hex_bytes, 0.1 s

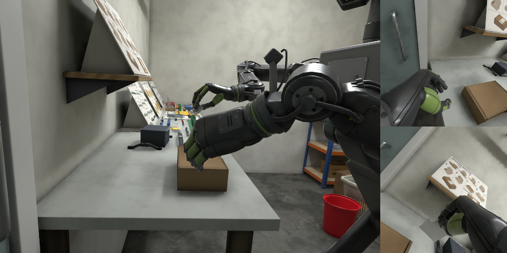R 31 90 835, -70 70 -9, -70 -71 -10, 0, tips 15 43 123, 21 53 125, 4 53 124, -13 50 121, -28 51 109. L 46 135 456, -4 71 70, 100 -1 7, 23, tips 15 -28 124, 21 -67 125, 4 -66 125, -13 -67 122, -27 -69 109. Base. Camera 1144, 1 19 98, 100 -5 0

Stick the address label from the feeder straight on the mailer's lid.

9247EF7ED8008337CBFFF800800800800800800800800800800800800800800800800800800800800800C07800800800800800800800800800800800800800800800800800800
